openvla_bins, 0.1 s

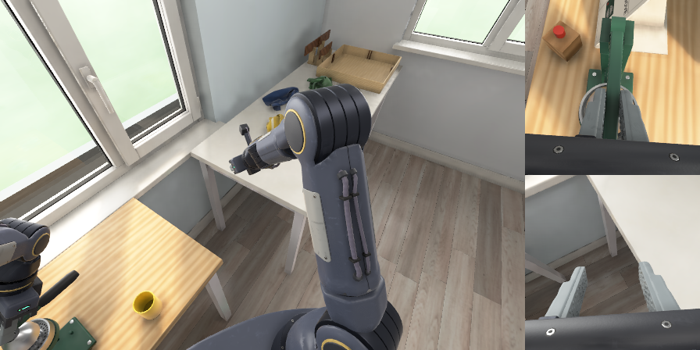R -75 -37 833, -36 10 93, 84 -40 36, 53. L -530 324 493, -35 92 21, -84 -40 37, 14. Base. Camera 801, 0 -67 -74

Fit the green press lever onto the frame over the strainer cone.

128 128 128 128 128 128 124 128 129 129 128 128 128 0 128 128 128
